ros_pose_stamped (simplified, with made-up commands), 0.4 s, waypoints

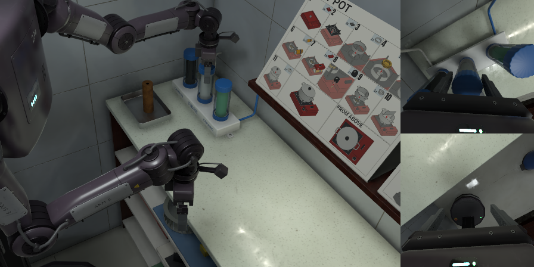R 443 -30 175, 0 0 -100, 0 -100 0, 110. L 516 581 156, 0 0 -100, -1 -100 0, 68. Base. Camera 437 -746 1082, 4 74 -67, 100 -1 5
right_pose: {position: {x: 0.4426, y: -0.0297, z: 0.1750}, orientation: {x: 1.000, y: 0.000, z: -0.001, w: 0.001}}
right_gripper: {position: 0.1100}
left_pose: {position: {x: 0.5158, y: 0.5807, z: 0.1564}, orientation: {x: 1.000, y: -0.004, z: 0.001, w: 0.002}}
left_gripper: {position: 0.0681}
base: {forward: 0.0000, left: 0.0000, turn_left: 0.000}

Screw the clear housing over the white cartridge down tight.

right_pose: {position: {x: 0.4424, y: -0.0296, z: 0.1753}, orientation: {x: 1.000, y: 0.000, z: 0.000, w: 0.000}}
left_pose: {position: {x: 0.5149, y: 0.5804, z: 0.1566}, orientation: {x: 0.905, y: 0.425, z: 0.001, w: 0.003}}
